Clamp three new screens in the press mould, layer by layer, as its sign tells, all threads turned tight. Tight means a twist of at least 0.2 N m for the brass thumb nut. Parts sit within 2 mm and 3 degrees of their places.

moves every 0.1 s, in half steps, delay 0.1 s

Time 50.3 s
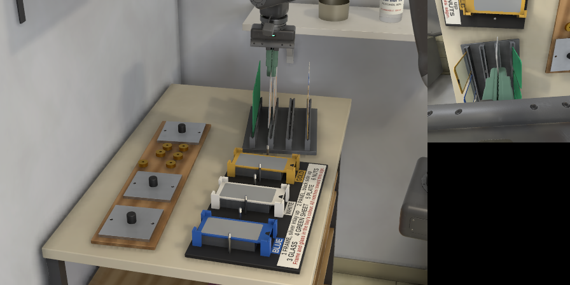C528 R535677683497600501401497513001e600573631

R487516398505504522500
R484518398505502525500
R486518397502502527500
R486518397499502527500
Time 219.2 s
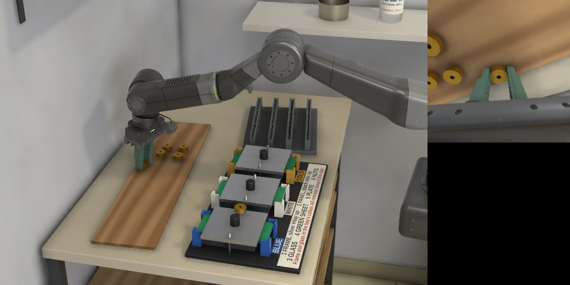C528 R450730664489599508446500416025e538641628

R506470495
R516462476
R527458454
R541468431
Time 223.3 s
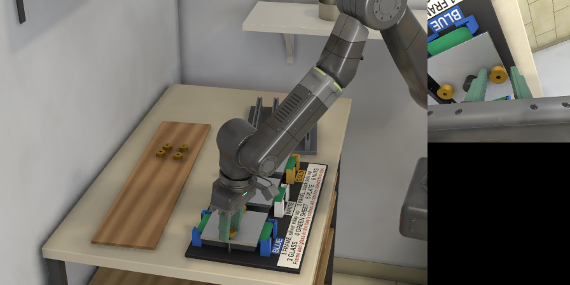C528 R506719568491599506446500416035e573593576

R503498500490492485500
R503498500494456490500
R503498500497418497500
R503498500500400500500
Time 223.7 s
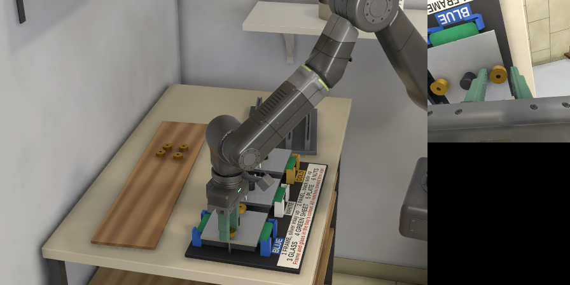C528 R506719568500600500466500406035e571595579

R503498500500398500500
R503500500500396500500
R501498502500396500500
R501498502500396500500
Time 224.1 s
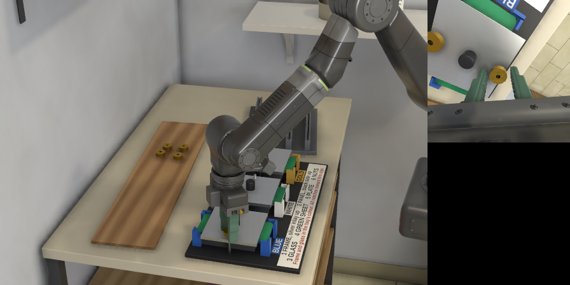C528 R506720568500600500542500409035e570595579

R503498500500398500500
R503498500500398500500
R503498500500396500500
R501498502498396501500
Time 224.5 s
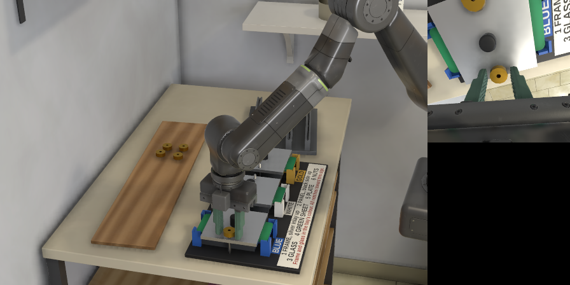C528 R506719568501600500594499465035e570595579

R501498502498398501500
R503498503501398502500
R504498502501396502500
R503498500500396500500
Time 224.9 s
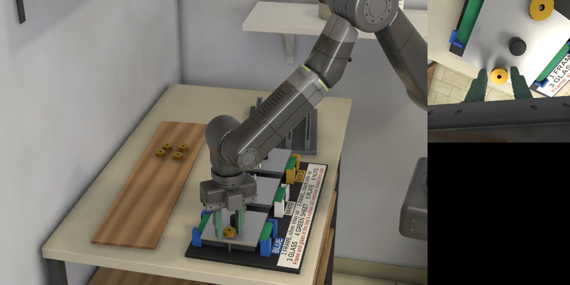C528 R506720568500600500591500541035e570595579

R503498500500398500500
R501498502500398500500
R503498500500396500500
R503498500500396500500
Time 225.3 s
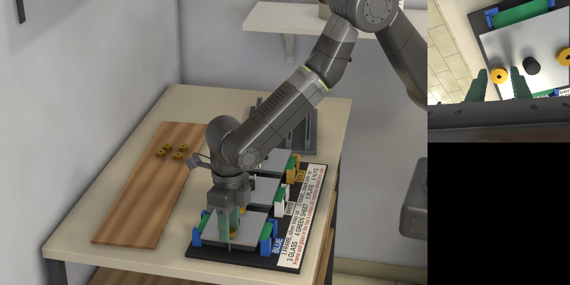C528 R506719568500600500536500593035e570595578

R503498500500404500465
R501498502498442501500
R501498502498480501500
hold
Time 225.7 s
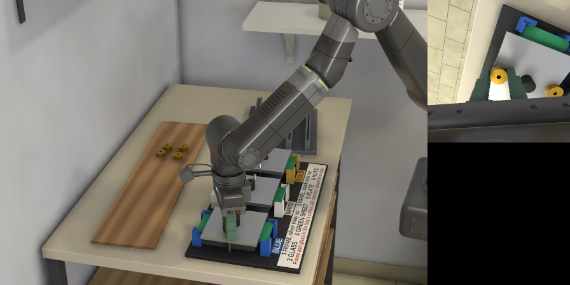C528 R506719568500600500482500598025e570595579

hold
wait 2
R503498500500546500500
R503498500500592500500
R503498500500608500500
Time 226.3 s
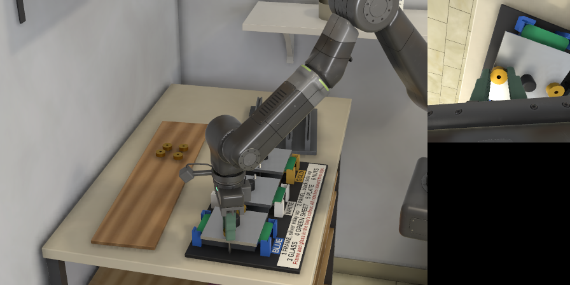C528 R506719568500600500495500600024e571595579

R503498500500610500500
R503498500500610500500
R502498499500610500500
R502498499500610500500
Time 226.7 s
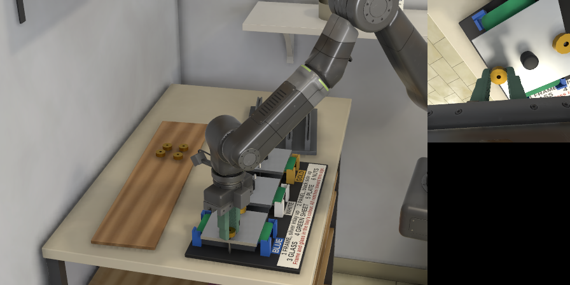C528 R506720568500600500570500572024e570595579

R502498499498610501500
R502498499498612501500
R502498499500612500500
R502498499500610500500
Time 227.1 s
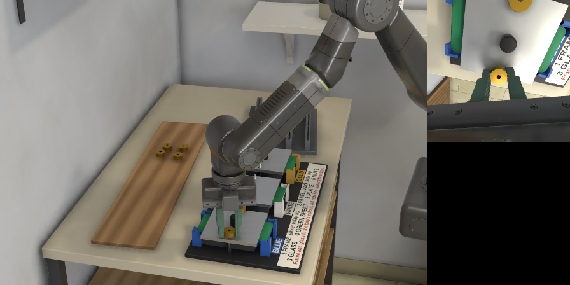C528 R506720568500600500600500496024e570595579

R502498499498610501500
R502498499498610501500
R502498499498610501500
R500498500498610501500
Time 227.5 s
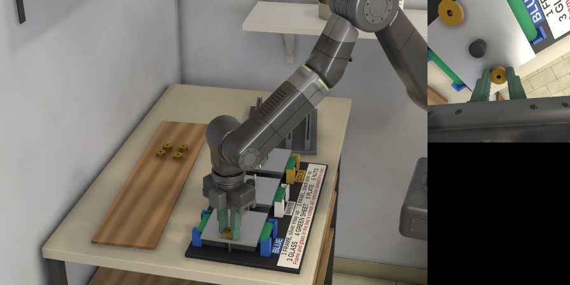C528 R506720568500600500564500423024e570595579

R500498500500610500500
R500498500500610500500
R500498500498610501500
R500498500500610503500
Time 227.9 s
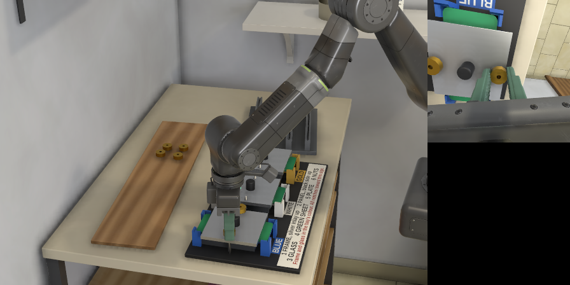C528 R506720568501600500487500401024e570595579

R500498500501610502500
R500498500500610500500
R500498500500610500500
R500498500500610500500
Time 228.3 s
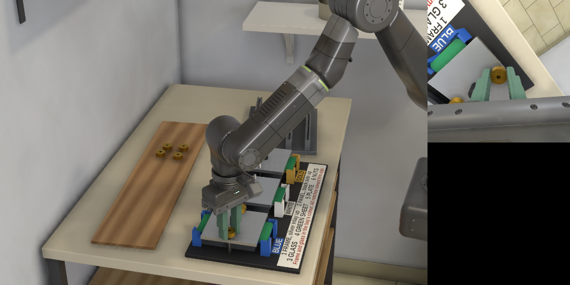C528 R506720568500600500418500443024e570595578

R501498502500610500500
R501498502500610500500
R501498502500610500500
R501498502500610500500
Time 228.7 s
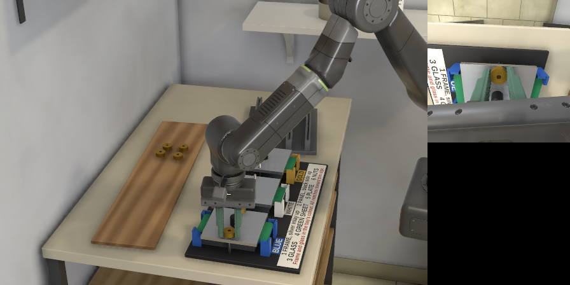C528 R506720568500600500402500522024e570595579

R503498500500604500510
R503498500500566500500
R503498500500524500500
hold
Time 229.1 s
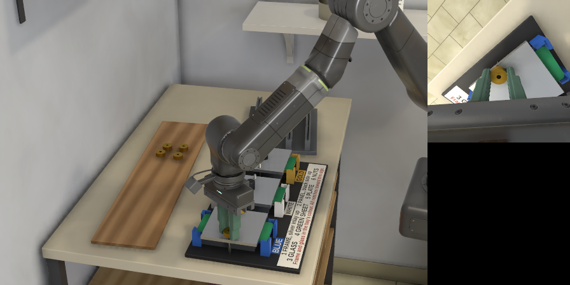C528 R506720568500600500439500579028e570595579

hold
hold
hold
R501498502500454500500
R501498502500408500500
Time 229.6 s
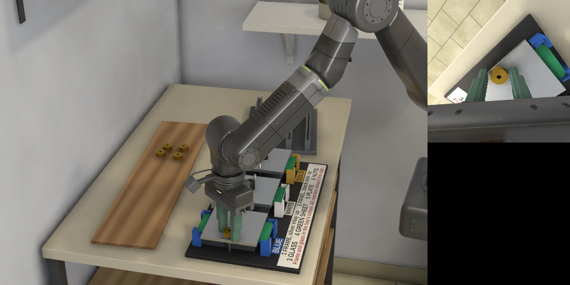C528 R506720568500600500441500580034e570595579

R501498502500390500500
R503498500500390500500
R503498500500390500500
R503498500500390500500
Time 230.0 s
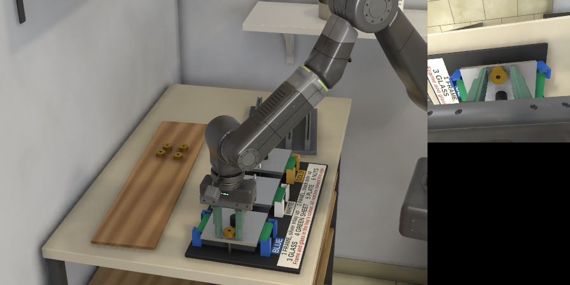C528 R506720568500600500402500518034e570595578

R503498500498390501500
R501498502498390501500
R501498502500390500500
R501498502500390500500
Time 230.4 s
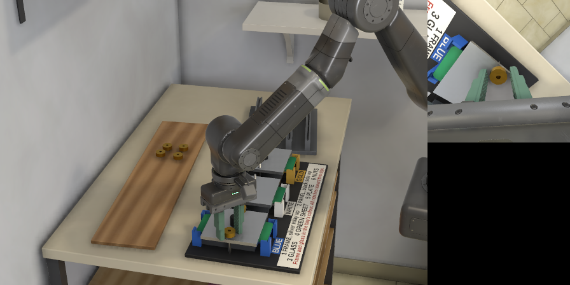C528 R506720568500600500421500439034e570595579

R503498500500388500500
R503498500500388500500
R503498500500390500500
R501498502500390500500
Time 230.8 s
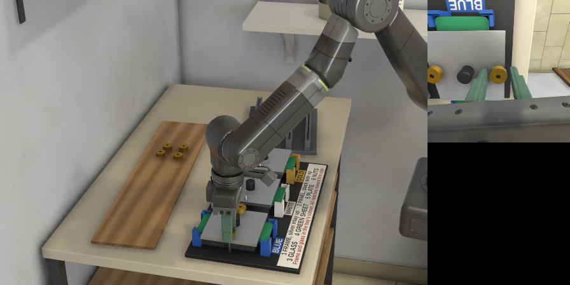C528 R506720568500600500492500400034e570595579

R501498502500390500500
R503498500500390500500
R504498502500390500500
R504498502498390501500
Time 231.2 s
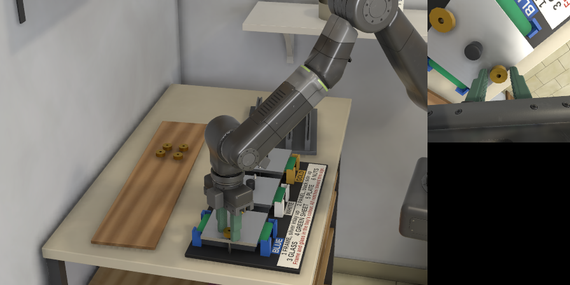C528 R506720568500600500568500427034e570595579

R501498502498390501500
R501498502501390502500
R501500502501390502500
R503498500500390500500
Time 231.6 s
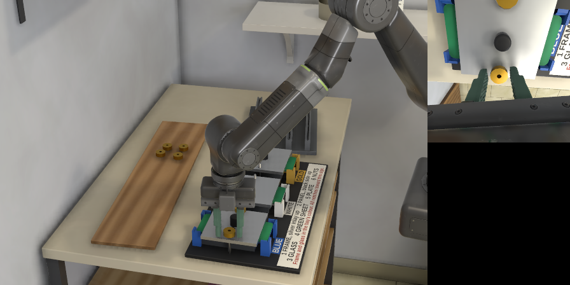C528 R506720568500600500600500502034e570595579

R503498500500390500500
R503498500500390500500
R503498500500390500500
R501498502500390500500
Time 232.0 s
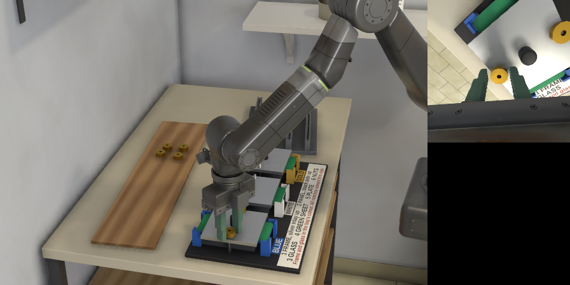C528 R506720568500600500566500575034e570595578

R501498502500390500500
R503498500500398500466
R503498500498436501500
hold
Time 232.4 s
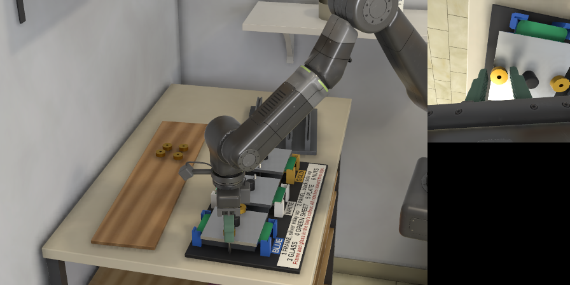C528 R506720568500600501491499600034e570595578

hold
R503498500500500500500
hold
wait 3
R503498500500546500500
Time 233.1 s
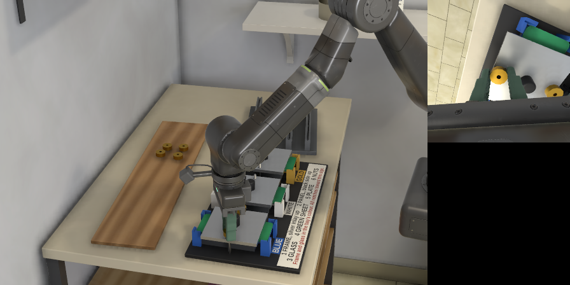C528 R506720568500600500481500598025e570595578

R503498500500592500500
R503498500500610500500
R503498500500612500500
R503498500500610500500
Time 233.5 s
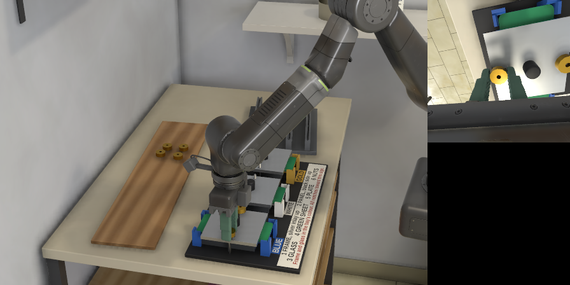C528 R506720568500600500545500589025e570595579

R502498499500610500500
R502498499500612500500
R502498499500612500500
R502498499500610500500
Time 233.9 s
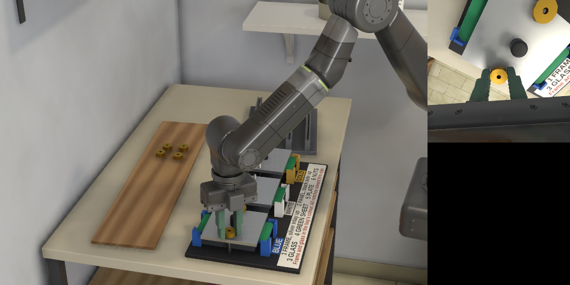C528 R506720568500600500596500527025e570595579

R502498499500610500500
R502498499498612501500
R502498499498612501500
R502498499500612500500
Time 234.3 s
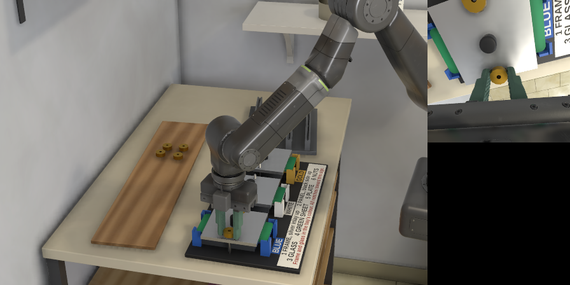C528 R506720568500600500585500447025e570595579

R502498499500610500500
R502498499498610501500
R500498500498612501500
R500498500500612500500
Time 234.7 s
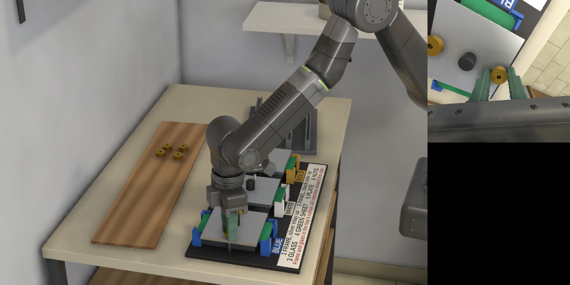C528 R506720568500600500519500402025e570595578

R500498500500610500500
R500498500501610502500
R500498500501612502500
R500498500500612500500
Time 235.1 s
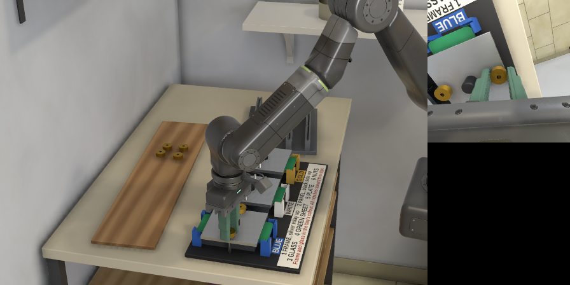C528 R506720568500600500440501420025e570595578

R500498500498612501500
R500498500501612502500
R501498502501610502500
R501498502498610501500
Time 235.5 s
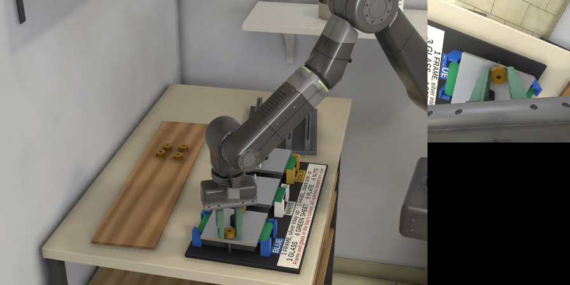C528 R506720568500600501400500491025e570595578

R501498502498610501500
R503498500500610500500
R503498500500604500510
R503498500500566500508
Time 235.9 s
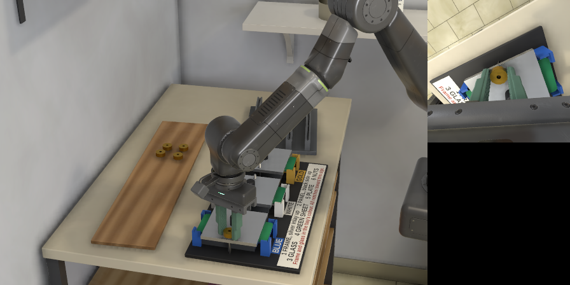C528 R506720568500600500426500567025e570595579

hold
hold
R503498500500500500500
R501498502
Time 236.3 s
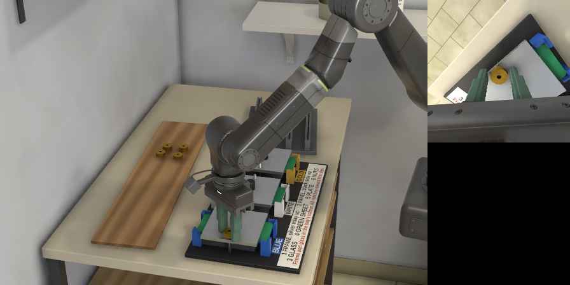C528 R506720568500600500440500580033e570595579

hold
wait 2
R503498500501454502500
R503498500501408502500
R503498500500392500500
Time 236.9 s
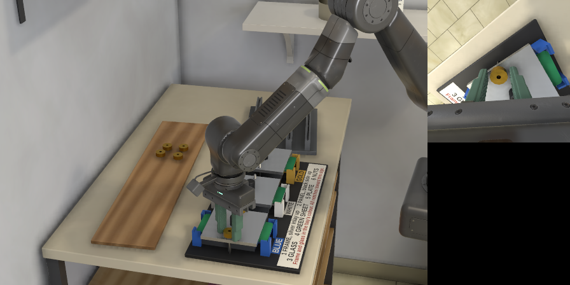C528 R506720568500600501423500564033e570595578

R501498502500390500500
R501498502500390500500
R503498500500390500500
R503498500500390500500
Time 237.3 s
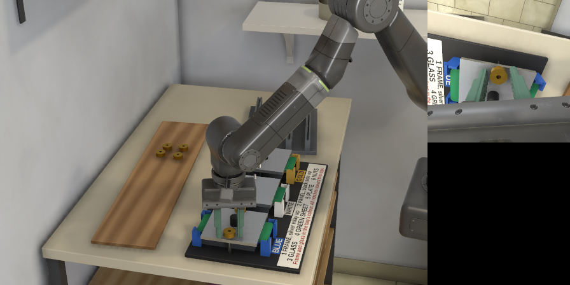C528 R506720568500600501401500487033e570595578

R501498502500390500500
R501498502500390500500
R501498502500390500500
R503498500500390500500
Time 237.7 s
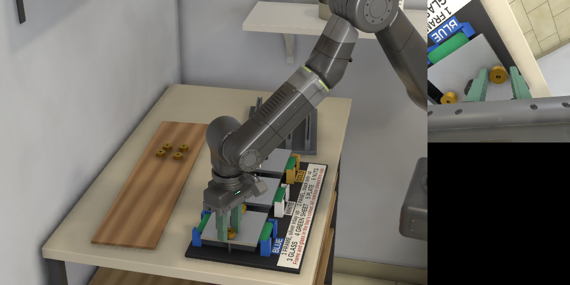C528 R506720568500600500443500418033e570595578

R503498500500390500500
R503498500500390500500
R501498502500390500500
R501498502500390500500
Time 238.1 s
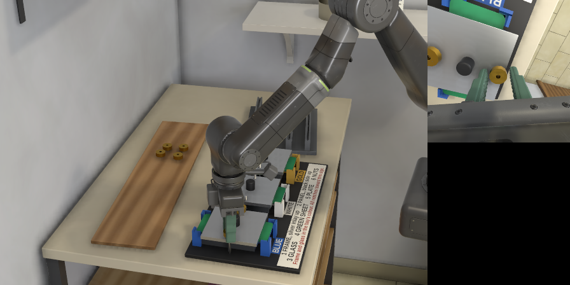C528 R506720568500600500523500403033e570595578

R503498500500390500500
R503498500500390500500
R503498500500390500500
R501498502500390500500
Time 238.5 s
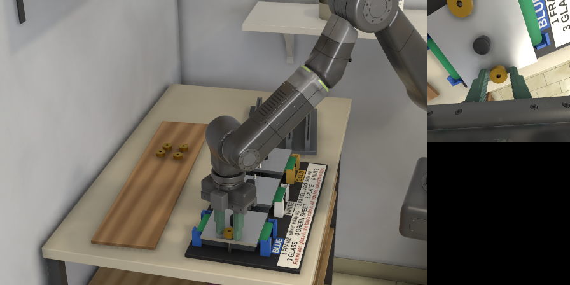C528 R506720568500600500587500451033e570595579

R501498502500390500500
R503498500500390500500
R504498502500390500500
R504498502500390500500
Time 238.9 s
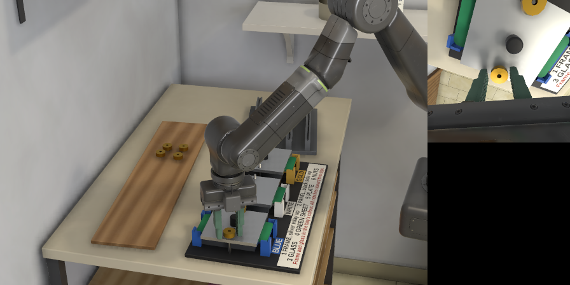C528 R506720568501600500595499532033e570595578

R501498502498390501500
R501498502498388501500
R501498502500390500500
R503498500500390500500
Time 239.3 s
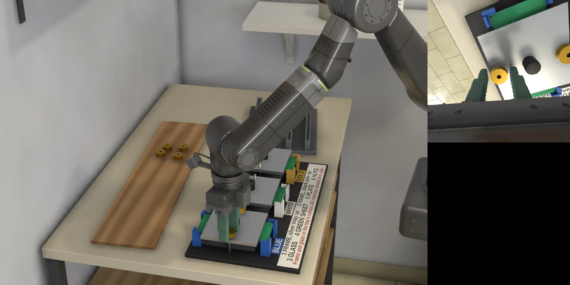C528 R506720568501600500540500592033e570595579

R503498500500398500466
R503498500498436501500
hold
hold
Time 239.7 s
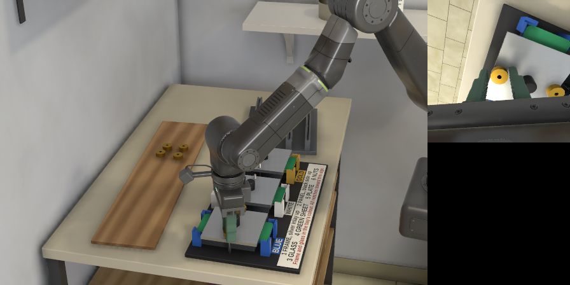C528 R506720568500600500482500598025e570595578

hold
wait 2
R503498500500546500500
R503498500500592500500
R503498500500610500500
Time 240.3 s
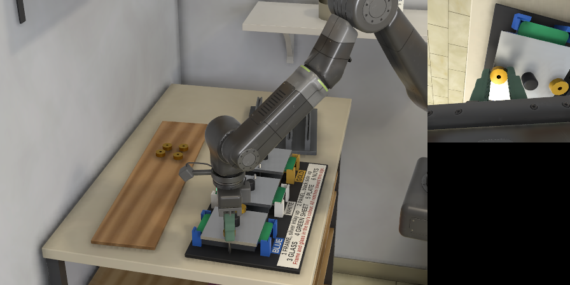C528 R506720568500600500505500600025e570595579

R503498500500612500500
R503498500500610500500
R500498500500610500500
R500498500500610500500
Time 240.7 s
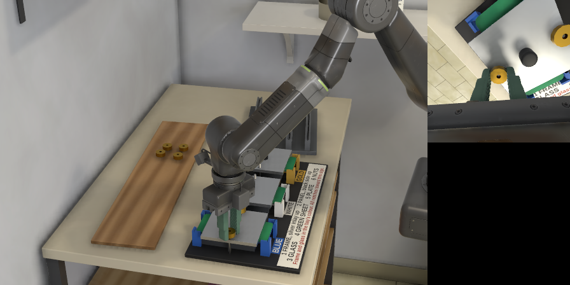C528 R506720568500600500577500563024e570595579

R500498500500610500500
R500498500500610500500
R501498502500610500500
R503498500500610500500
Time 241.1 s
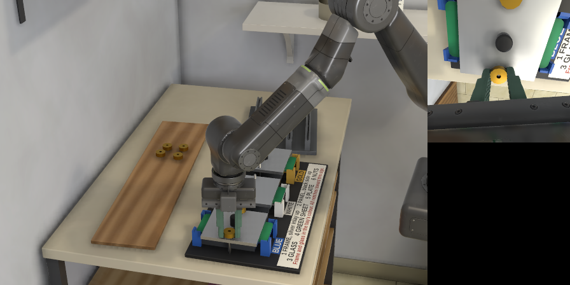C528 R506720568500600500599500486024e570595579

R503498500500610500500
R503498500500610500500
R503498500500610500500
R503498500500610500500
